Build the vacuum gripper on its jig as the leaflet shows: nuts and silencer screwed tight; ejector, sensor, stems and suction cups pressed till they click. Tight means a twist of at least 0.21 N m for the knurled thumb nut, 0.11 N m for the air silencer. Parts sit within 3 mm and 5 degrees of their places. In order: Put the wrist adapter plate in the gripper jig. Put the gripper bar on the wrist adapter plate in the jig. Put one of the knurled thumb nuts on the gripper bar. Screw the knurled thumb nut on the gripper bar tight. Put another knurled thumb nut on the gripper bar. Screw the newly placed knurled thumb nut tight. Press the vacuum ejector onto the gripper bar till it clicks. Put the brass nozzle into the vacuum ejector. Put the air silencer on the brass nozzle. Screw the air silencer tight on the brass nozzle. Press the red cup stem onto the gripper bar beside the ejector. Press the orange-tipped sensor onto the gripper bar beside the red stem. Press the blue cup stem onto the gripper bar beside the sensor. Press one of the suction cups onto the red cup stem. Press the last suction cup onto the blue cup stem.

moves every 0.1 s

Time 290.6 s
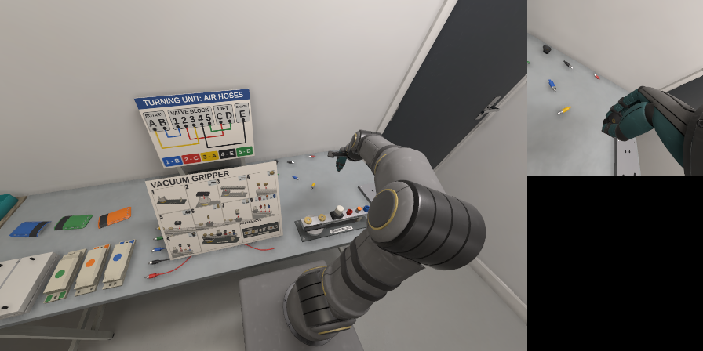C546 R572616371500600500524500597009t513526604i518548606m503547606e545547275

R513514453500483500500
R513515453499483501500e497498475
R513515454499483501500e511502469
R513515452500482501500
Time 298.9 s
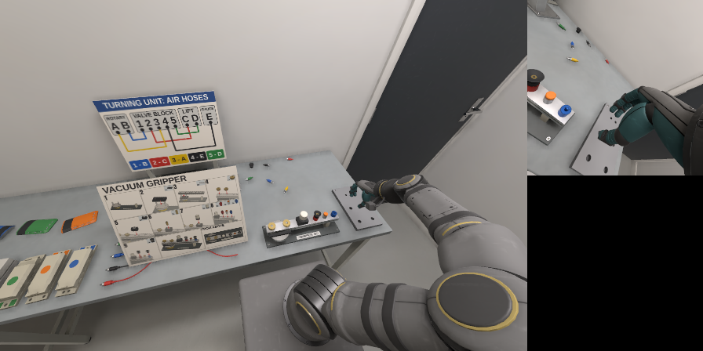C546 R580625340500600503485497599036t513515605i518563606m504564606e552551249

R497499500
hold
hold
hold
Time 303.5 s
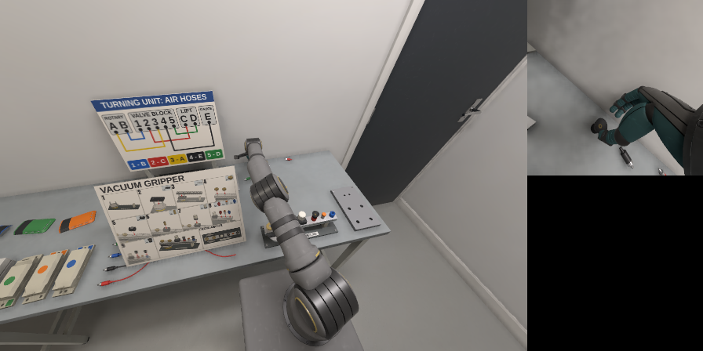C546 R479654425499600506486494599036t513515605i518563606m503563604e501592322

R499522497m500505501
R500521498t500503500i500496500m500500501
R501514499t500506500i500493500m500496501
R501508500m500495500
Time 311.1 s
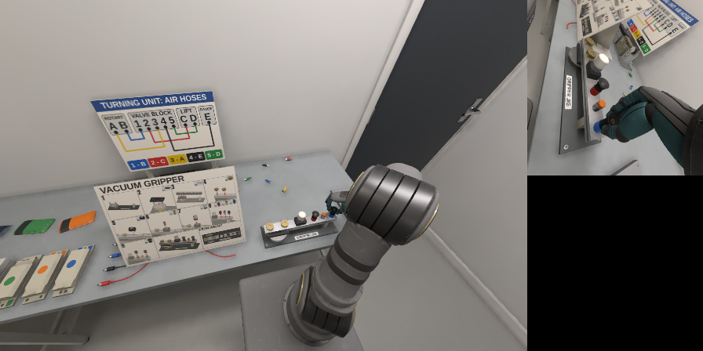C546 R562638338498600501415498553011t513524604i518548605m504546605e540547283

hold
hold
hold
hold
R500502501
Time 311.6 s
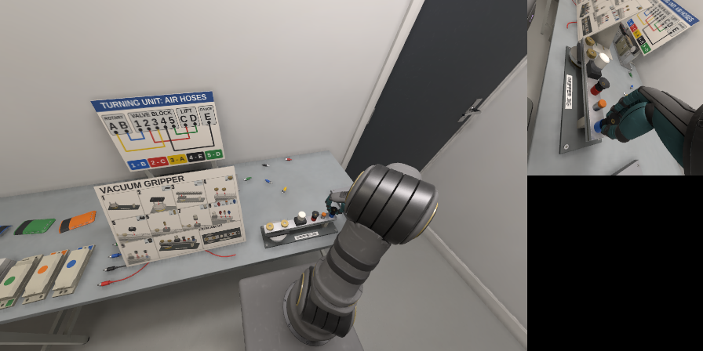C546 R562638338498600501415498553011t513524604i518548605m504546605e540548283

R500503501
R500505501
R500505501
R500505501
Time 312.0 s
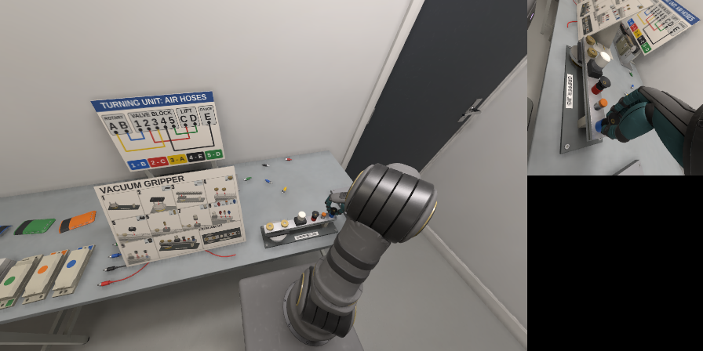C546 R562640338498600501415498553011t513524604i518548605m504546605e540548284

R500505501t502511497i499493498
Rt502513496i499492497
Rt502514496
R500504501500500500500
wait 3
R500501501
R500498501
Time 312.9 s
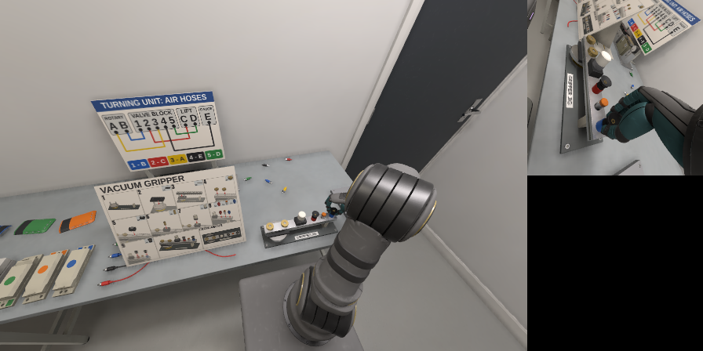C546 R562640338498600502415498553010t513524604i518547605m504546605e540548284

hold
R500498501
Rt501512497i500493498
Rt501511497i500494498m500499500
Rt501512496i500493497
Rt501513496i499492497m500498499
Rt501514496i499491497m500497499
hold
Rt501507498i500496498m500499499
R499500501t500500499i500500499m500501500
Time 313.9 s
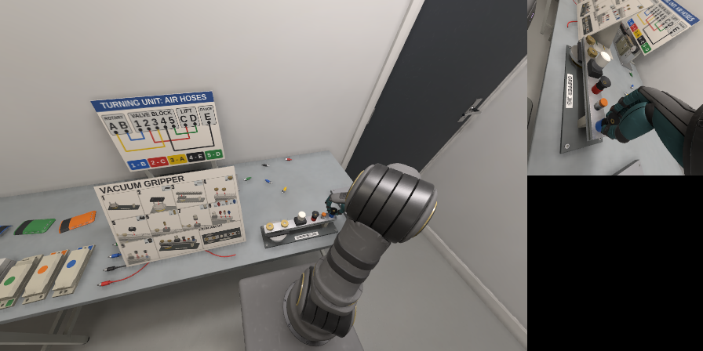C546 R562640338498600501415498553011t513523604i518548605m504546605e540548284

Rt500499500i500501500
Rt500499500i500502500m500502500
Rt500499500i500503500m500503500
Rt500498500i500503500m500504500
Rt500492500i500511500m500513500
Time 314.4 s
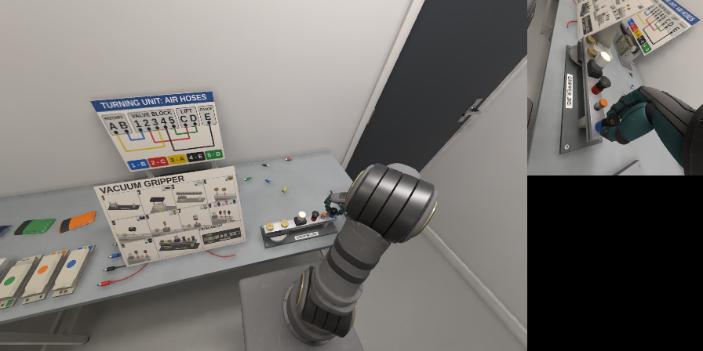C546 R562640338498600501415498553017t513520604i518551605m504549605e540548284

Rt500491500i500512500m500513500
Rt500495500m500510500
Rt500499500i499504500
R500499500t500503500
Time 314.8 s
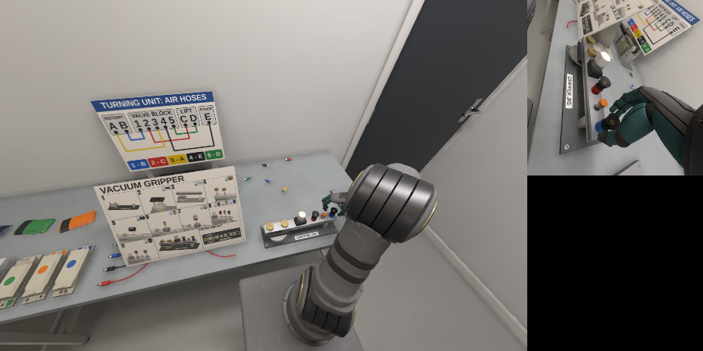C546 R562640338498600501415498553036t513514604i518562605m504562605e540548284

R500489500
R501477500t500499500i500503500m500503500
R502462500t500492500i500509500m500509500
R504454499t500488500i500512500m500512500
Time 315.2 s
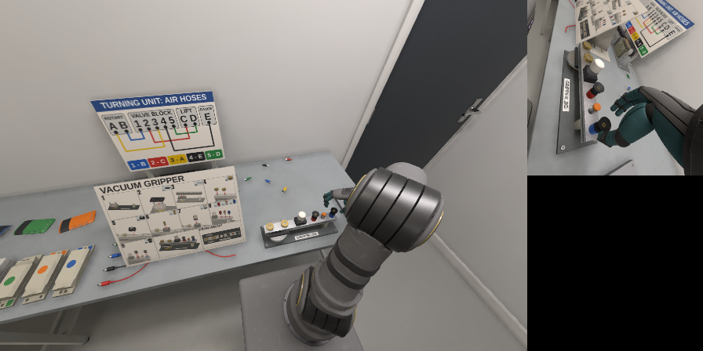C546 R562632338498600502415498553045t513511604i518568605m504568605e539547280

R513452495
R522455490i500505500
R529463487m500502500
R530472486
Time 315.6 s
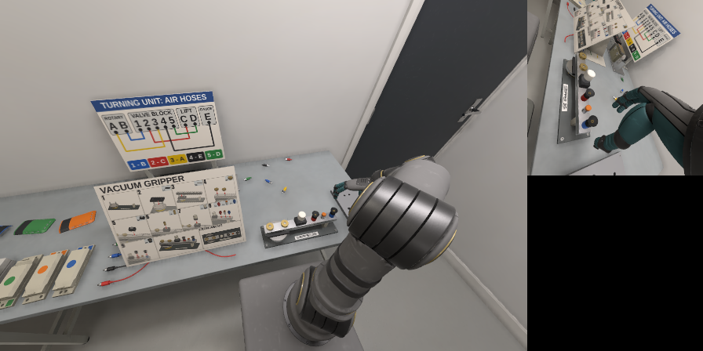C546 R569618335498600502415498553059t513504604i518575605m504575605e538546275

R522483490
hold
hold
hold
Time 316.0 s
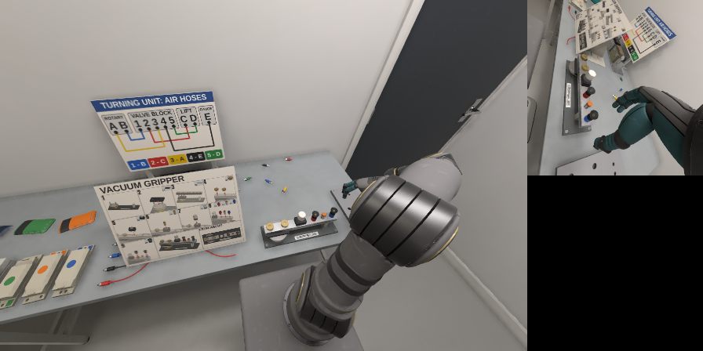C546 R573615333498600502415498552059t513503604i518575605m504575605e539546276

hold
hold
R500500501
hold
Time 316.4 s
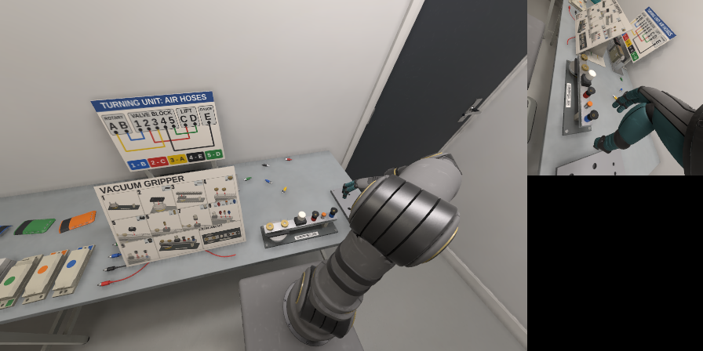C546 R573615333498600501415498553059t513503604i518575605m504575605e539546276

hold
hold
hold
hold
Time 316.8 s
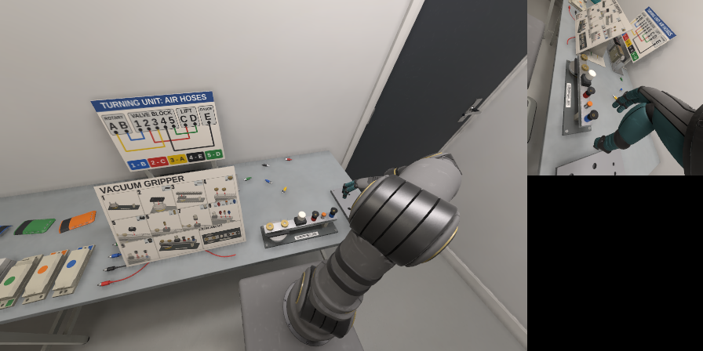C546 R573615333498600501415498553059t513503604i518575605m504575605e539546276

done
